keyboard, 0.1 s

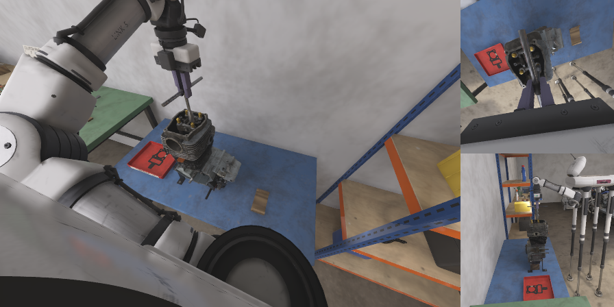R -134 231 434, -1 100 0, 89 1 -46, 13. Base. Head 21 50. Camera 794, 0 77 64, 100 0 0

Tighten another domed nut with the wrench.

> d1 r3 w7 i1 e9 l1 x13
